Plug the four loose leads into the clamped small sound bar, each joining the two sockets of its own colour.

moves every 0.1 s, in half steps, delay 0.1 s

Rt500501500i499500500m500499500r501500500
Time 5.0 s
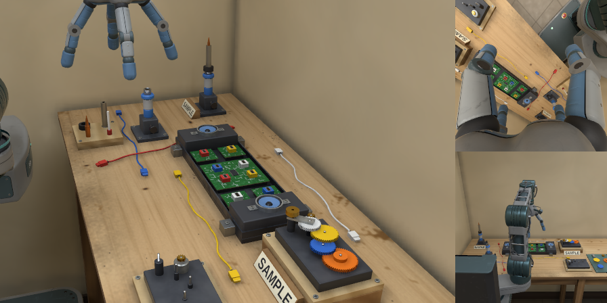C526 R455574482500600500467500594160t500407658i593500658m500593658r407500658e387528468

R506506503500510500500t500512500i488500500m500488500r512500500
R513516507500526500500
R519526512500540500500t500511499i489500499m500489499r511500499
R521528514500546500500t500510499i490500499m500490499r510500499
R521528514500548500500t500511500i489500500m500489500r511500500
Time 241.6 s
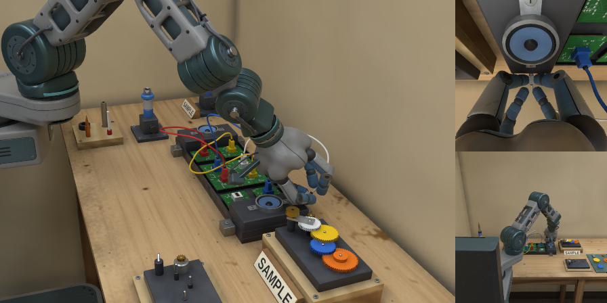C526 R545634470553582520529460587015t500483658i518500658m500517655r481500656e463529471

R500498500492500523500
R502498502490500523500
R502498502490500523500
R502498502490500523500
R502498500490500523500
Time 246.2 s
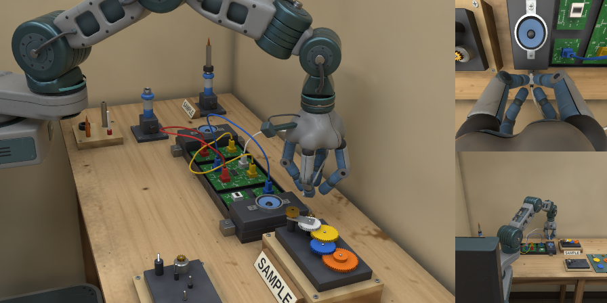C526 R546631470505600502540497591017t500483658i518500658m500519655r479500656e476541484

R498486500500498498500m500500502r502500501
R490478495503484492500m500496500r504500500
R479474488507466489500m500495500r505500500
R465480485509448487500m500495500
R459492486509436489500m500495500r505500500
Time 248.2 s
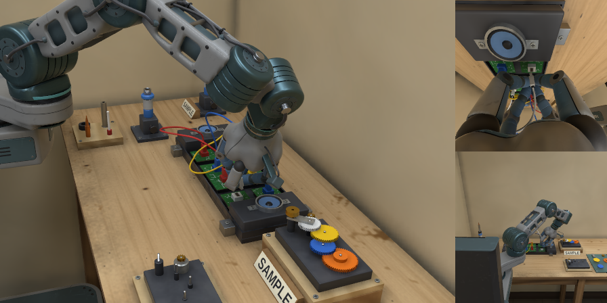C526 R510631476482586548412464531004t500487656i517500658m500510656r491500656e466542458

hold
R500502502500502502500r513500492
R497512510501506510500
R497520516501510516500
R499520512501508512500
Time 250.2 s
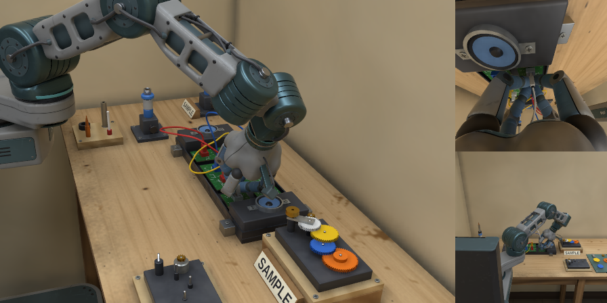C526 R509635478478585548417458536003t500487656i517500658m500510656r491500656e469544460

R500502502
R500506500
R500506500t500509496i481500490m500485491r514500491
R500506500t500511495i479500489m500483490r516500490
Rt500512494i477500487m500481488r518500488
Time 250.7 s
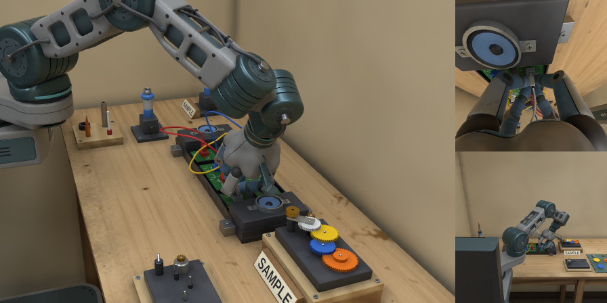C526 R509636478478586547416459536004t500487656i517500658m500510656r491500656e469543460

Ri476500486m500480487r519500488
Rt500512493
hold
hold
R500500500
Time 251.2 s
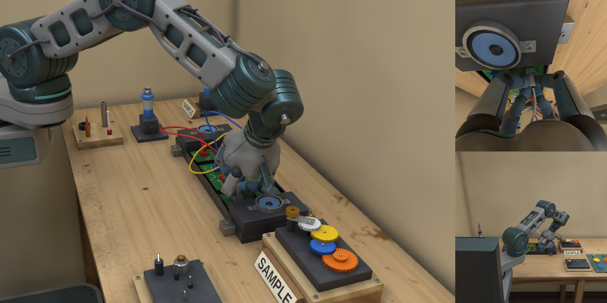C526 R509636478478586546416459536003t500487656i517500658m500510656r491500656e469543460

R500496502
R500496502
R500496502t500508496i483500491m500486492r513500492
R500500502
R500504500
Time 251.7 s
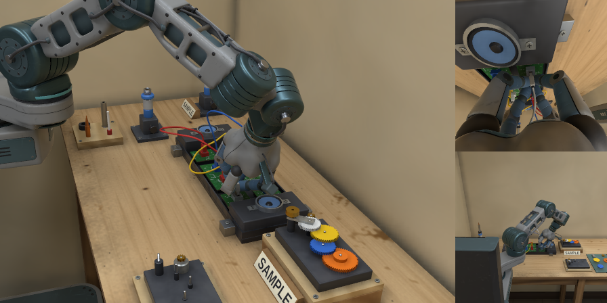C526 R509635479478586547416459536004t500487656i518500658m500510656r491500656e468543460

R500504500
R500506500
Rt500510495i480500489m500484490r515500491
R500506500t500511495i478500488m500482489r517500490
Rt500513493i476500486m500480487r519500487
hold
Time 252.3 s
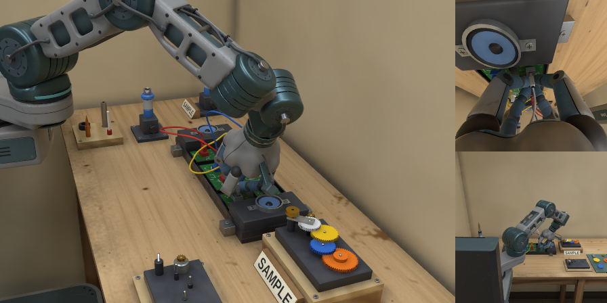C526 R509636478478586547416459536004t500487656i517500658m500510656r491500656e469543460

hold
Rr519500488
R500504500
hold
R500508500
R500510500
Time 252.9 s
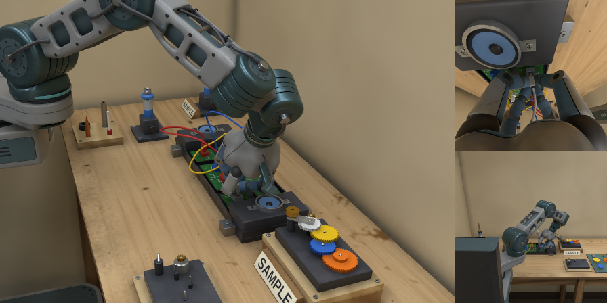C526 R509636478478586546416459536003t500488656i517500658m500510656r491500656e469543460

R500512500
hold
hold
hold
R500510502498502500500
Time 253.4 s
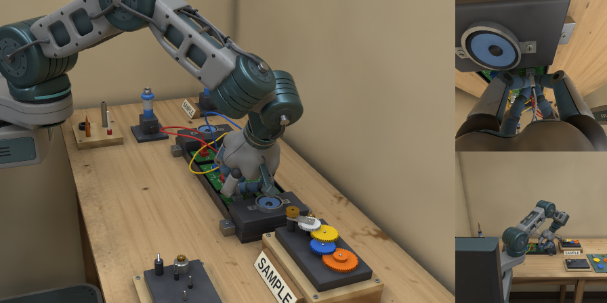C526 R509636478478586546416459536003t500488655i517500658m500510656r491500656e469544460

R500510502494500499500
R500512502494500499500
R500514502494500499500
R500516500
R500516500498500500500
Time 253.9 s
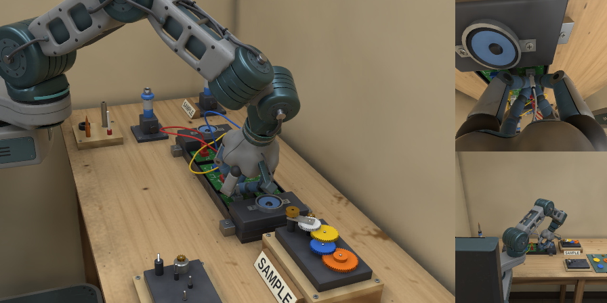C526 R509637479479588542416462538003t500488655i517500658m500510656r491500656e468540462

hold
hold
R500510500
R500506500
R500500500
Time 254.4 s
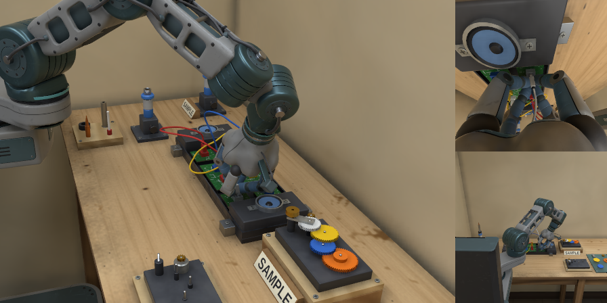C526 R509637479479589542416462538003t500488655i517500658m500510656r491500656e467540463

R500496500
hold
R500498500t500510495i479500489m500483490r516500491
Rt500511494i477500487m500481488r518500489
R500498500t500512494i476500486m500480488r519500488
Rt500508496i482500490m500486492r513500492
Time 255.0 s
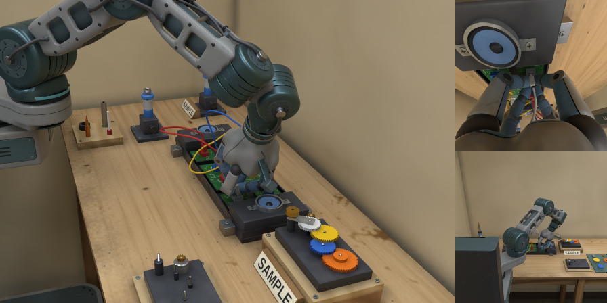C526 R509636478479588542416462538003t500487656i518500658m500510656r491500656e467540462

Rt500509495i480500489m500484490r515500491
Rt500511495i478500488m500482489r517500490
Rt500509496i481500490m500485491r514500492
R500500500t500506497i486500492m500489494r510500494
Rt500503499i490500495m500494497r505500497
Rt500501500i493500497m500497499r502500499
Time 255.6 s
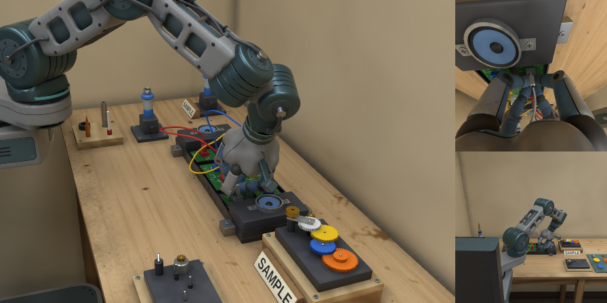C526 R509636479479588542416462538004t500487656i518500658m500510656r491500656e467540462

Ri494500497
R500502498
Rm500497499r502500499
Rt500501500i494500498
Ri495500498m500498499r501500499
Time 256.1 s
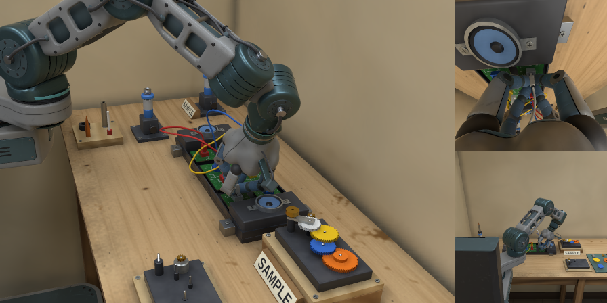C526 R509636479479588542416462538006t500486657i519500658m500511658r489500657e467540462

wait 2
R500500498500500498500m500498499r501500500
R500498498498500498500
R500498498498500498500i495500498
R500496500498500496500t500501500
R500494500498500496500
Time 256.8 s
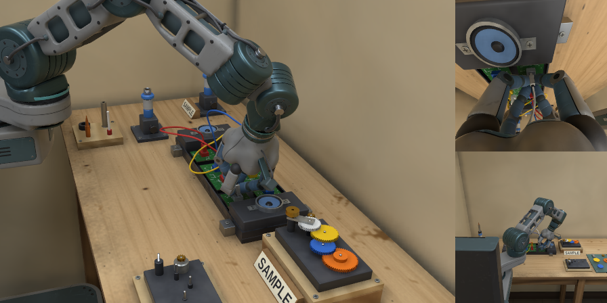C526 R509636478481589541415464538007t500485657i519500659m500511658r488500657e466538463

hold
R500496500498500498500
hold
hold
hold
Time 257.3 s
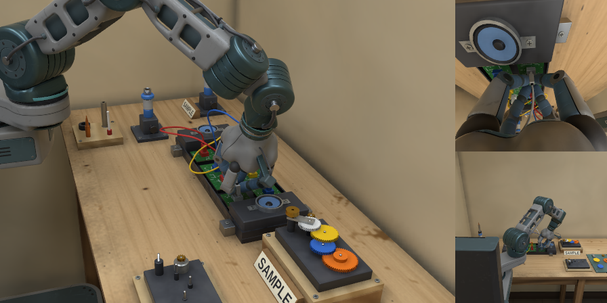C526 R509635478483590541414466539008t500484658i519500659m500511658r488500657e465537463

R500498500498500500500
R500496498496500498500
R500494498496500496500
R498492498496500496500
hold
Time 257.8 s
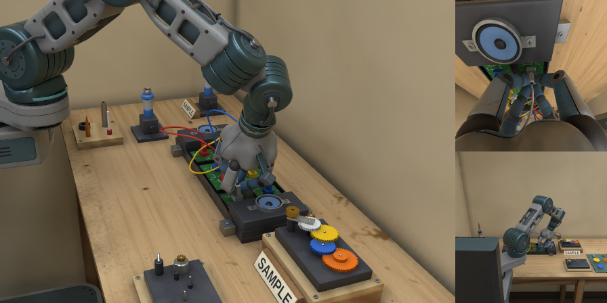C526 R509635478484591539414468539008t500484658i519500659m500511658r488500657e464535464

hold
hold
hold
R500504502
R500506502
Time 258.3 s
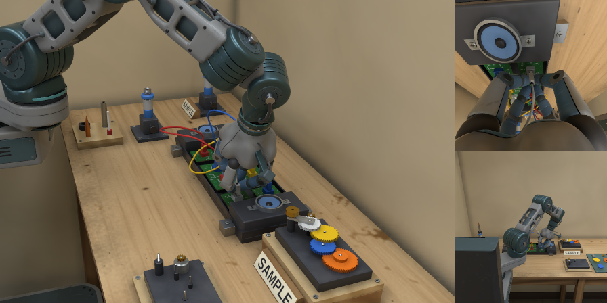C526 R509634478485591538414469540008t500485658i519500658m500511658r488500657e464534464

hold
hold
R500504500t500503498i494500497m500496498r504500498
R500506500t500507496i487500494m500490495r510500495
Rt500512494i480500490m500482490r518500490
R500506498t500518490i472500483m500474483r525500483
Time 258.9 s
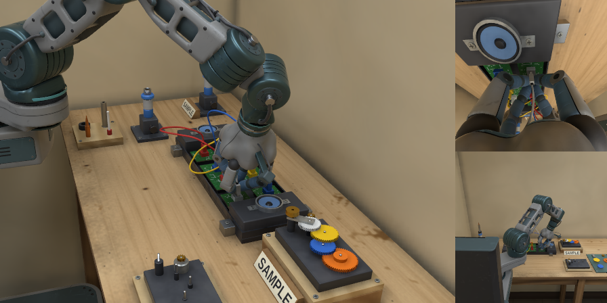C526 R509635478485591538413469540006t500486657i518500658m500511657r489500657e464534464

Ri472500483r525500483
Ri472500483
Rr524500484
hold
hold
R502506502
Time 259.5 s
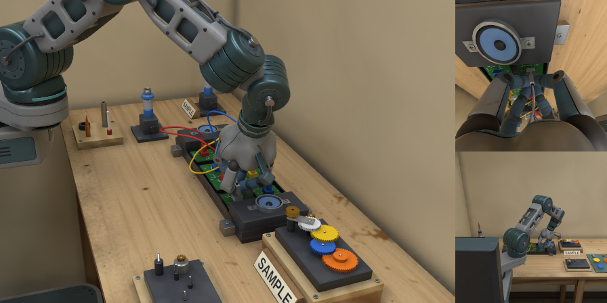C526 R509635478485591538413469540003t500487657i517500657m500509657r491500656e464535464

R502510502
R502512502
R502514502
R502518500
R502520500500500500500
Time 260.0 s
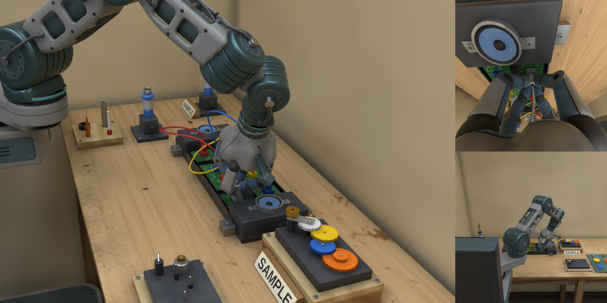C526 R509636478485591538413469540003t500487656i516500657m500509657r491500656e464535464

R502520500
R502520502
hold
R502520502
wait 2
R502514502502500498500t500512494i479500489m500482489r518500489
R500506502503500494500t500509496i484500493m500487493r513500493
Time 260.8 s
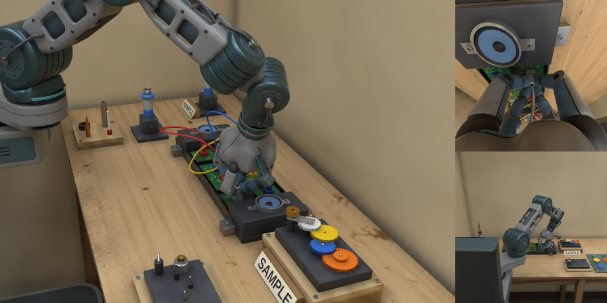C526 R509636478485592537413470539003t500487656i516500657m500509657r491500656e464535464

R500502502t500506497i488500495m500490495r509500495
R500500502t500505498i490500496m500493496r507500496
R502498502502500500500t500504498i492500497m500495497r505500497
Rt500503499i493500497m500496498r504500498
R502496500i494500497m500496498r503500498
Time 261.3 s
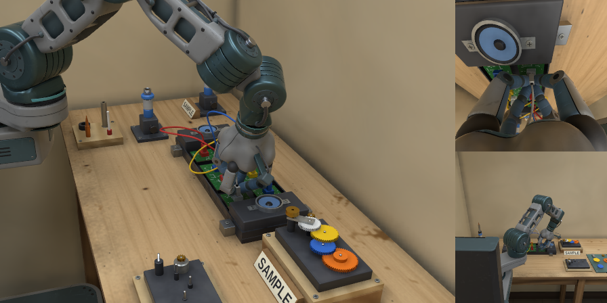C526 R509636478487591538413471539006t500485657i518500658m500510657r490500657e463534464

R500494500t500503499i494500498m500497499r503500499
R500494500t500503499i494500498r502500499
R500494500t500503499i494500498m500498499
hold
hold
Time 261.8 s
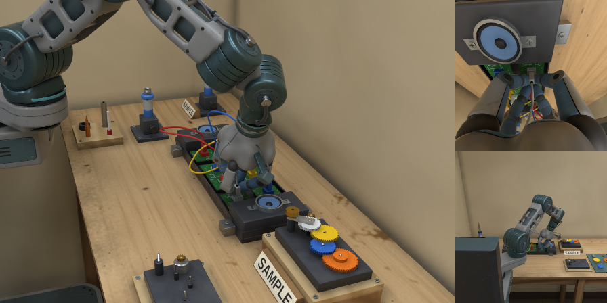C526 R509635478487591539413471539007t500485658i519500659m500511658r489500657e463534464

Rr502500499
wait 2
R500500500t500507497i488500495m500492496r508500497
R500502498t500512493i479500489m500483490r517500490
R500504498t500518489i471500482m500474483r525500484
Rt500518489i470500481m500474482r526500483
R500502500t500513493i478500488m500482489r518500489
R500504500t500508497i485500493m500489494r511500494
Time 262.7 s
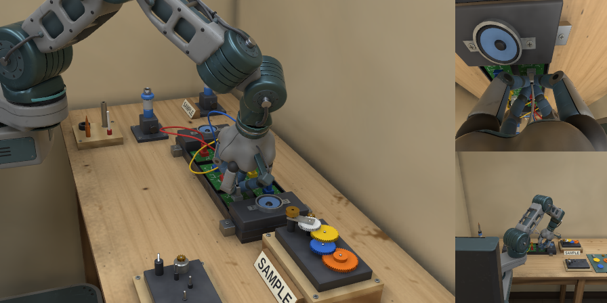C526 R509635478487591538413471539003t500487657i517500658m500509657r491500657e463534464

R500506500
R500508500t500510495i482500491m500486492r514500492
R500510500t500512494i479500489m500483490r517500490
R500512502t500513493i477500487m500480488r520500488
R500514502t500515492i474500485m500478486r522500486
R500516500t500516491i472500483m500476484r524500484
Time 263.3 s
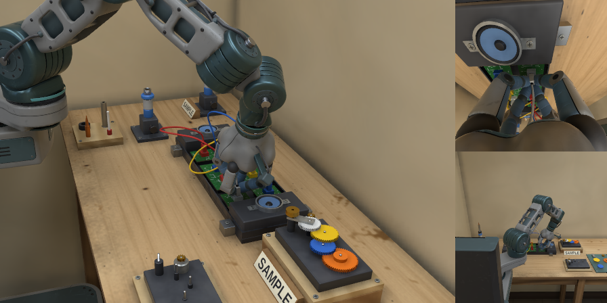C526 R509636478487592538412471539003t500487657i517500658m500509657r491500657e463534464

Rt500517490i471500482m500475483r525500483
hold
hold
R500508502t500514492i476500485m500480486r521500486
R500504502t500499497i493500494m500498495r502500495
R500500502t500483500i512500499m500520500r481500500
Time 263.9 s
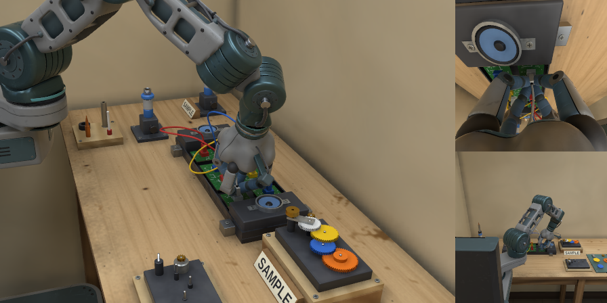C526 R509636478487592538413471539004t500486656i517500657m500509656r490500656e463534464

R500496500t500478501i519500500m500527501r473500501
Rt500477502i521500501
R500498500t500489501i513500501
Rt500497500i505500500
R500498502
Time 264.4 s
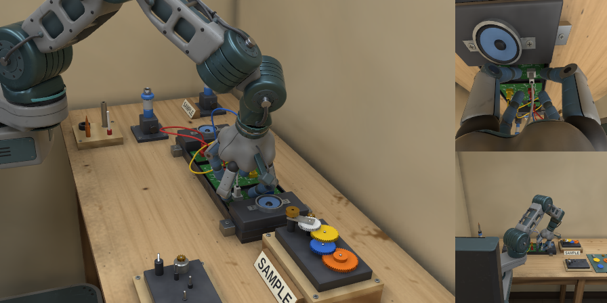C526 R509635478487591538413471539054t500462657i537500658m500535657r464500657e463534464

R500494500i499500500
R500486500t500501500
R500468500498500500500
R500448502496500498500
R498436502494500497500
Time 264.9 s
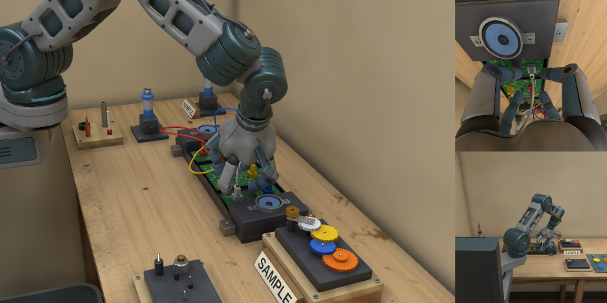C526 R510629478488592537412472540054t500464657i536500657m500536657r464500657e461530465

R498432502492500497500
R500434502
R500442502496500500500
R500466500496500500500
hold
